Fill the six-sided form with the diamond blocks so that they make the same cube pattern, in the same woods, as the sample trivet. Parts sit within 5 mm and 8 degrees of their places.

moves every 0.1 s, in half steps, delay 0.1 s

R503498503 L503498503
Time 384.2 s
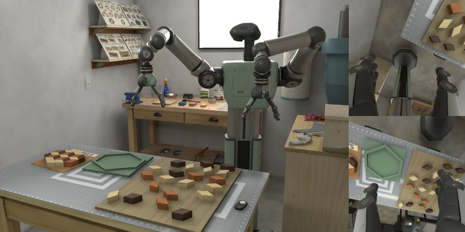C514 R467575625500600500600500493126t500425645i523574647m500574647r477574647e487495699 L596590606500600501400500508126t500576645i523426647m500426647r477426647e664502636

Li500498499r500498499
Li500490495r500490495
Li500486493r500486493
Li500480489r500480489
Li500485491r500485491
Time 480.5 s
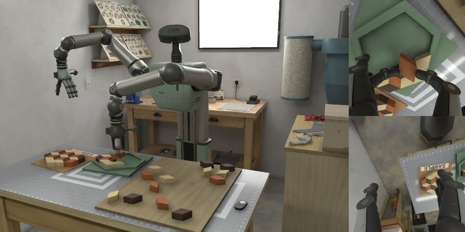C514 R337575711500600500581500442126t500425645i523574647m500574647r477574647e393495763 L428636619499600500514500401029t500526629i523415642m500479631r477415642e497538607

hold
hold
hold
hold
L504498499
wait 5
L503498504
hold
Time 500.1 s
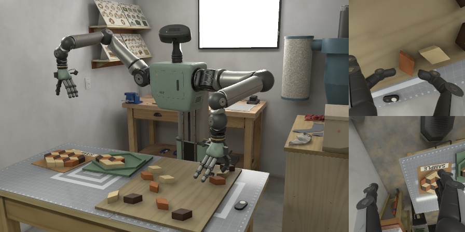C514 R338575710500600500581500442126t500425645i523574647m500574647r477574647e393495763 L542641561500600501581500559043t500531629i523397629m500471631r477397629e597549604

hold
hold
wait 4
L502510502
L504520501498502500500
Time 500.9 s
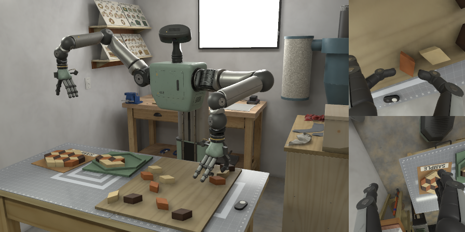C514 R338575710500600500581500442126t500425645i523574647m500574647r477574647e393495763 L541641561500600501581500559043t500531629i523397629m500471631r477397629e597548604

L504522501
L502518502t500497500m500502500
L500512502t500494500m500505500
L500506502
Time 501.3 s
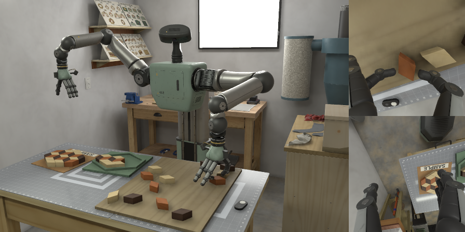C514 R338575710500600500581500442126t500425645i523574647m500574647r477574647e393495763 L542645561500600500581500559042t500531629i523397629m500471631r477397629e597550603

Lm500505500
Lt500497500m500505500
L500498502m500505500
Lt500502500m500501500
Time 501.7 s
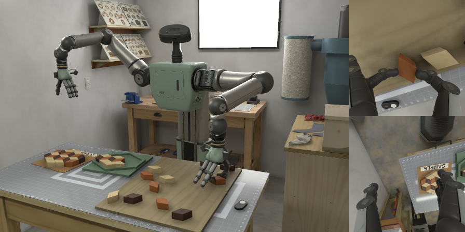C514 R338575710500600500581500442126t500425645i523574647m500574647r477574647e393495763 L542646561500600500581500559031t500526629i523397629m500477631r477397629e597550603

Lt500500499i500502502m500504498r500502502
Lt500499499i500505504r500506505
Lt500496499i500507506m500505498r500507506
Li500506505r500507505
Li500506505r500506505
L502496502t500497499i500504503r500506504
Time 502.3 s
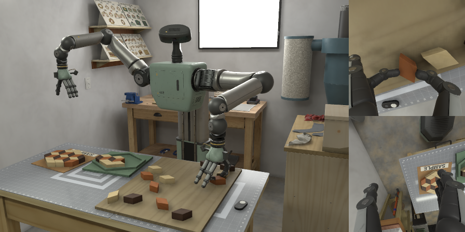C514 R338575710500600500581500442126t500425645i523574647m500574647r477574647e393495763 L541646561500600500581500559030t500526629i523403634m500479630r477404635e597550603

L500490502r500506504
L500476502m500505499r500501501
L500460502
L495452505500504500500
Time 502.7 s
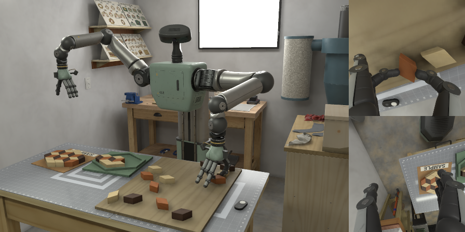C514 R338575710500600500581500442126t500425645i523574647m500574647r477574647e393495763 L542644561500600500581500559030t500526629i523409639m500478630r477413641e597550604

L486454511500512500500
L468466522500522500500e482478491
L447476534500532500500
L427484546502538498500
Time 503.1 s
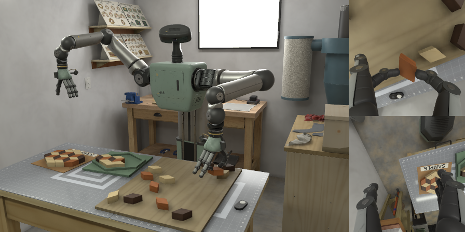C514 R338575710500600500581501442126t500425645i523574647m500574647r477574647e393495763 L538635563499600500586501551029t500526629i523409639m500479631r477408638e597547604

L415490555502538500500
L407492558500538500500e442474472
L407492558500538500500e428462473
L407492558500538500500e420460474
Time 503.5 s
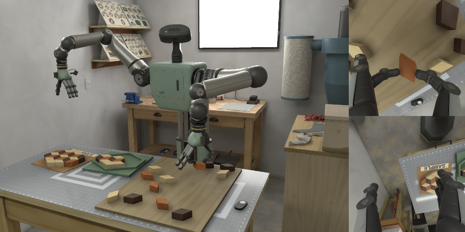C514 R338575710500600501581501442126t500425645i523574647m500574647r477574647e393495763 L520633574500600500597500525029t500526629i523409639m500479631r477408638e586542598

L409492558500536502500e419470479
L409494558500536502500
L409496558500538502500
L409496558502538500500
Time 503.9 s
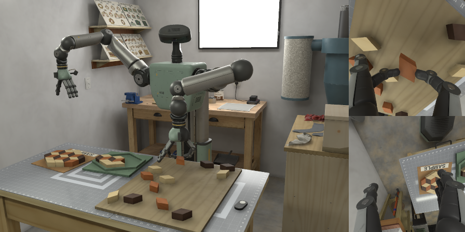C514 R338575711500600500581500442126t500425645i523574647m500574647r477574647e393495763 L500631586500600500600500497029t500526629i523409639m500479631r477408638e569535594

L409496558500538500500e401484492
L409496558500538502500e400482500
L409496558500536502500
L409498558500536500500
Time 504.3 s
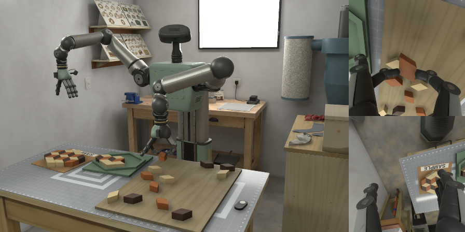C514 R337575710500600501581500442126t500425645i523574647m500574647r477574647e393495763 L480631599500600500595500469029t500526629i523409639m500479631r477408638e548532592

L411500559500538500500
L411500557500538502500e400496523
L411500555500538502500e400496531
L411502557500538502500e401500537
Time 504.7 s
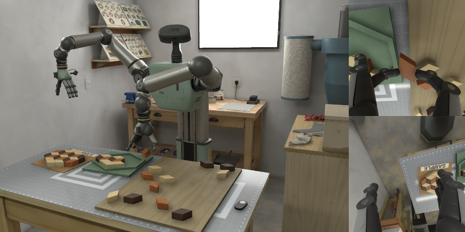C514 R337575711500600500581500442126t500425645i523574647m500574647r477574647e393495763 L460631611501600500582499443029t500526629i523409639m500479631r477408638e526530595

L411502557500536500500e402504543
L409502558500536500500e405504548
L411504557500536502500e410506553
L413504557500538502500e414506561
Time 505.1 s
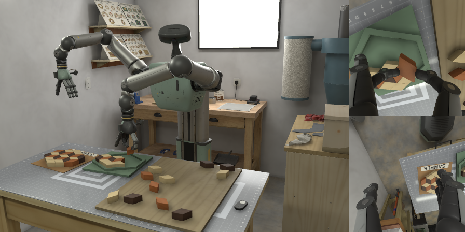C514 R337575711500600500581500442126t500425645i523574647m500574647r477574647e393495763 L439632623501600500563499423029t500526629i523409639m500479631r477408638e504530605

L413504557500538502500e415508569
L415506555500538502500e421520568
L422506551500538502500
L439508542500534500500
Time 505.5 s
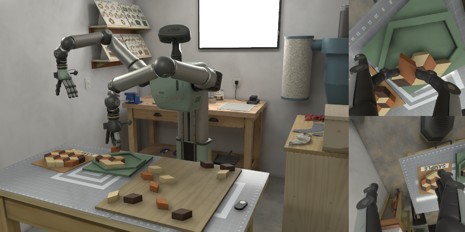C514 R337575711500600500581500442126t500425645i523574647m500574647r477574647e393495763 L420633636500600500539500408029t500526629i523409639m500479631r477408638e487532618

L453510531500530500500
L471508520500522502500
L488506510498514502500
L497502505
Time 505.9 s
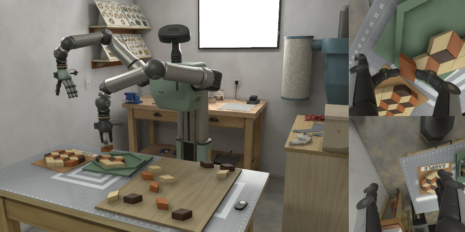C514 R337575711500600500581500442126t500425645i523574647m500574647r477574647e393495763 L408636643501600500518500402029t500526629i523409639m500479631r477408638e477535629

hold
hold
hold
hold
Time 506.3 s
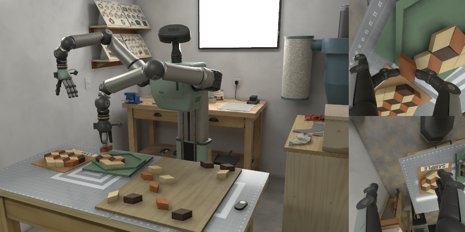C514 R337575711500600500581500442126t500425645i523574647m500574647r477574647e393495763 L407636643500600500515500401029t500526629i523409639m500479631r477408638e476536631

hold
L506498499
hold
hold
hold
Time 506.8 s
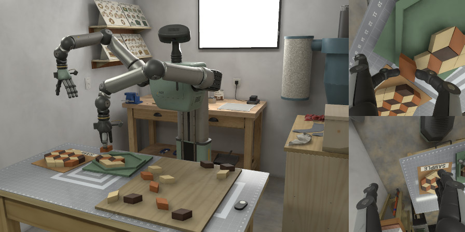C514 R337575711500600500581500442126t500425645i523574647m500574647r477574647e393495763 L407636643500600500515500401029t500526629i523409639m500479631r477408638e477536630

L504498501
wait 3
L504504501502500500500
L507510503504502501500
L507514503
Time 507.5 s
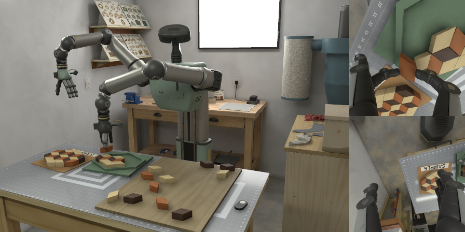C514 R337575711500600500581500442126t500425645i523574647m500574647r477574647e393495763 L408637643500600501515501401029t500526629i523409639m500479631r477408638e477536630

L504516501
L504516499
L504514497
L504514497
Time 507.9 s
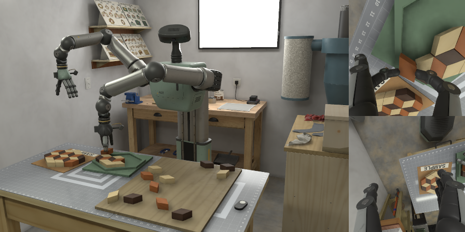C514 R337575711500600500581500442126t500425645i523574647m500574647r477574647e393495763 L408641643500600502514502401029t500526629i523409639m500479631r477408638e477538629

L504514499
L502512502
L502508500
hold
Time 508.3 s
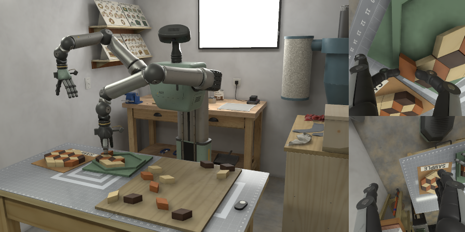C514 R337575711500600500581500442126t500425645i523574647m500574647r477574647e393495763 L408644643500600502514502401029t500526629i523409639m500479631r477408638e476540629

L502500500
hold
L504500501
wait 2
Lt500498499i500499499m500503499
L502498500t500500501i500499500m500501500r500499500
Lt500501500m500499500
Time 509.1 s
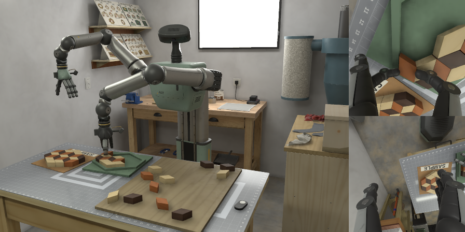C514 R337575711500600500581500442126t500425645i523574647m500574647r477574647e393495763 L408644643500600502514502401029t500526629i523410639m500479631r477408638e476541629

L504492499i500499499
L504468501t500502500m500498500r500500501
L504446501t500504500i500495497m500495500r500496497
L504458501t500506500i500492494m500493500r500493495
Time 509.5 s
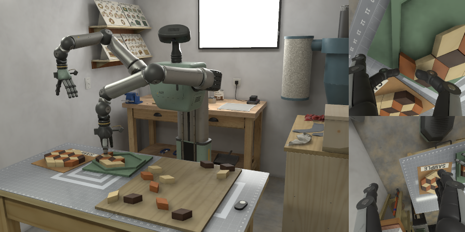C514 R337575711500600500581500442126t500425645i523574647m500574647r477574647e393495763 L408642643500600502514502401031t500526629i523410639m500478631r477408638e476539629

Lt500504500i500491493r500493494
Li500493494r500492494
Li500495496r500493494
Li500497497r500496497
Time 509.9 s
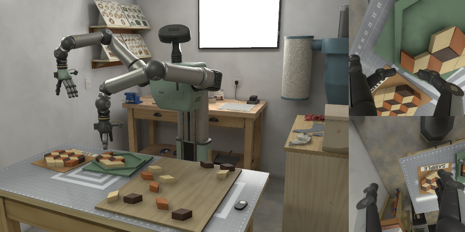C514 R337575711500600500581500442126t500425645i523574647m500574647r477574647e393495763 L408637643500600502514502401042t500531629i523401632m500471631r477403634e477536629

L504498501i500498498r500497497
B500501497
Lr500498498 B498503488
Lr500496497 B496507474
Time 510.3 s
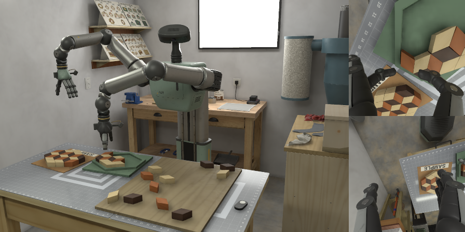C514 R337575711500600500581500441126t500425645i523574647m500574647r477574647e393495763 L408637643500600502514502401043t500531629i523400632m500471631r477400631e477536629

Li500497498 B494512461
Lr500498498 B493515450
Li500497497 B492518440
B491520432
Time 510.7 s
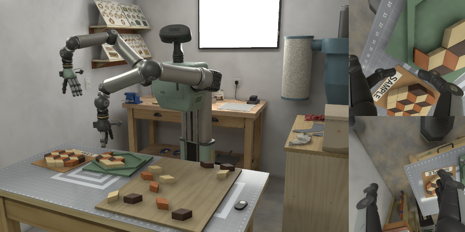C514 R342575729500600500574500433126t500425645i523574647m500574647r477574647e403495775 L404637654500600502503502400043t500531629i523399631m500471631r477397629e472536632

B490522427
B489523425
B490523426
L504498500 B490521427
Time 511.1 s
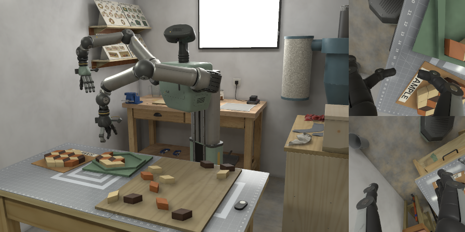C514 R357575762500600500558500419126t500425645i523574647m500574647r477574647e426495794 L402637675500600502482502402043t500531629i523398629m500471631r477397629e463536640

B491520432
B492518441
B493515450
B495511462
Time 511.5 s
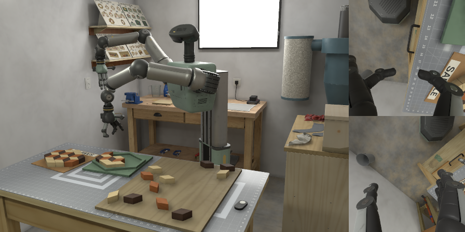C514 R377575790500600500541500409126t500425645i523574647m500574647r477574647e451495807 L404637696501600501462502407043t500531629i523397629m500471631r477397629e456536649

B497507475
B498503488
hold
hold
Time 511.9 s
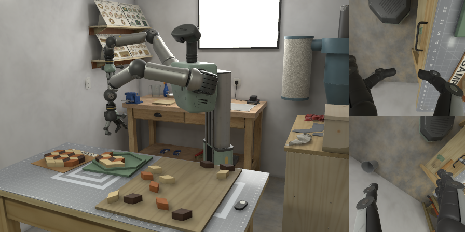C514 R387575800500600500533500406126t500425645i523574647m500574647r477574647e462495811 L405637704501600501455502411043t500531629i523397629m500471631r477397629e454537653

hold
hold
L506498494
L506498491
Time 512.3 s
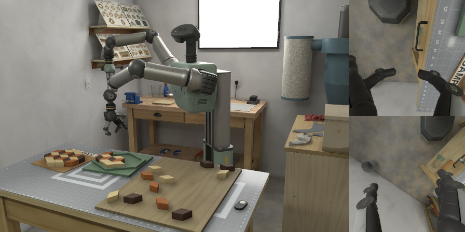C514 R386575801500600500533500406126t500425645i523574647m500574647r477574647e462495811 L405637705501600501455502411043t500531629i523397629m500471631r477397629e454536653

L508498474
L512496453
L518494428500498500500
L526494408
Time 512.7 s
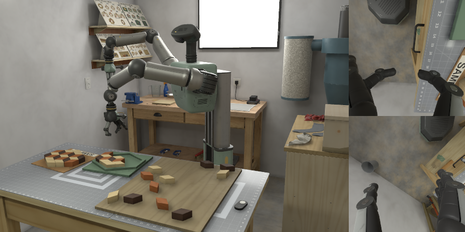C514 R387575801500600500533500406126t500425645i523574647m500574647r477574647e462495811 L406637699501600501455502411043t500531629i523397629m500471631r477397629e455535647

L530494395
L532494388e526482408
L533494389e530480418
L534494391
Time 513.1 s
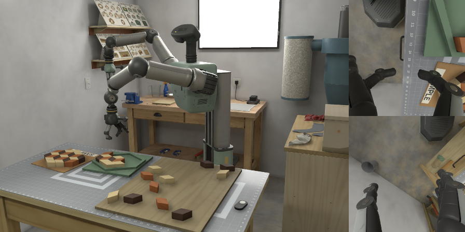C514 R387575800500600500533500406126t500425645i523574647m500574647r477574647e462495811 L412636678500600502456502410043t500531629i523397629m500471631r477397629e459532627

L534496391500498500500
L537496391
L539496389499498499500
L540494391e553488432
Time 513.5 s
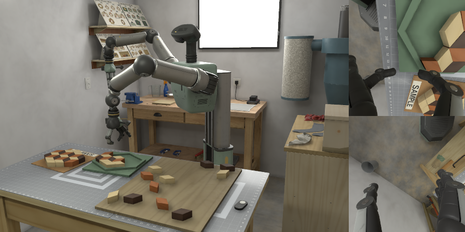C514 R387575800500600500533500406126t500425645i523574647m500574647r477574647e462495811 L419635654500600502456502410043t500531629i523397629m500471631r477397629e468529608

L541496392e557488436
L541496392e560494436
L543496394499498501500e564508434
L544498395e567520434
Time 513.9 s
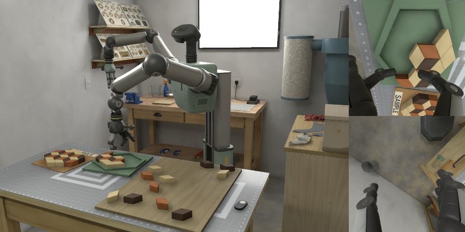C514 R387575800500600500533500406126t500425645i523574647m500574647r477574647e462495811 L427634631501600502457502410043t500531629i523397629m500471631r477397629e482527592

L546500394
L547498392499498499500
L549498396e569516456
L550498398e570526457
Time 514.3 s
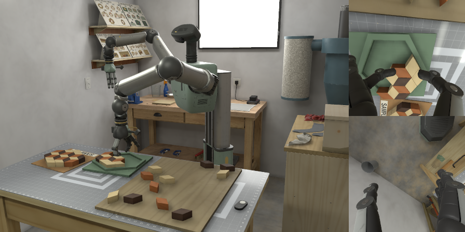C514 R387575800500600500533500406126t500425645i523574647m500574647r477574647e462495811 L436634608500600501458501409043t500531629i523397629m500471631r477397629e498530579

L551498396
L553500395
L553500398499498499500
L554500402
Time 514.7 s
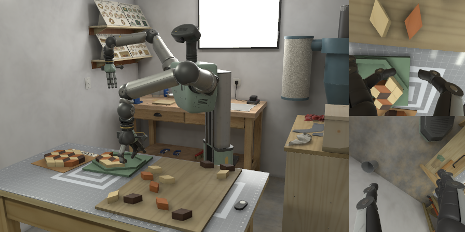C514 R387575800500600500533500406126t500425645i523574647m500574647r477574647e462495811 L447634585500600501458501409043t500531629i523397629m500471631r477397629e515535570

L556500401
L559502400e554512488
L557502402499498501500e547508493
L559500403
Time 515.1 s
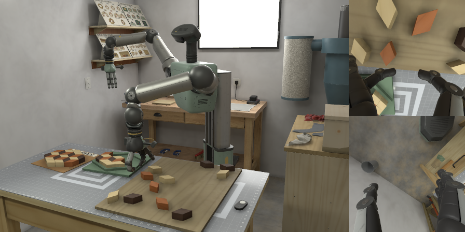C514 R387575800500600500533500406126t500425645i523574647m500574647r477574647e462495811 L458635563500600501459501409043t500531629i523397629m500471631r477397629e528539566

L560502405
L561502406499498499500e531526494
L563502405
L564504406
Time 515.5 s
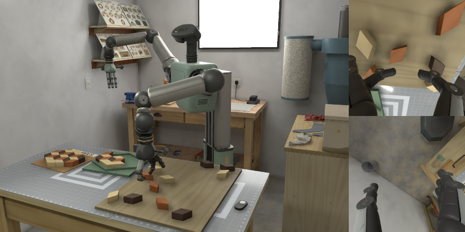C514 R387575800500600500533500406126t500425645i523574647m500574647r477574647e462495811 L471635542499600501460501408043t500531629i523397629m500471631r477397629e538543565

L564502409
L567502409499498499500
L567502409
L566504410
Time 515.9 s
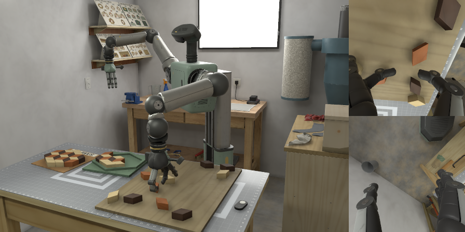C514 R387575800500600500533500406126t500425645i523574647m500574647r477574647e462495811 L485636521500600501461501408043t500531629i523397629m500471631r477397629e541546564

L563506416499498501500e470514499
L560508425e458518500
L552510439e451522502
L538510453e449522500
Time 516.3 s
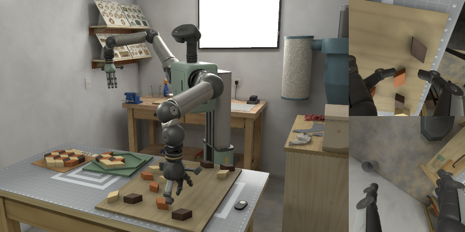C514 R387575800500600500533500406126t500425645i523574647m500574647r477574647e462495811 L498638502499600501462501408043t500531629i523397629m500471631r477397629e535549564

L525510471
L514506486
L507502496
hold
